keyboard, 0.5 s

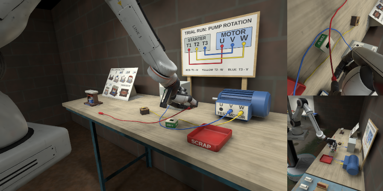R 211 237 710, 83 53 19, -41 33 85, 0, tips 24 53 154, 27 82 157, 9 64 89, -15 61 79, -31 59 72. Base. Camera 1111, -2 22 97, 100 8 0

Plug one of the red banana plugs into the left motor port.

> d91 f27 w3 k5 q14 j1
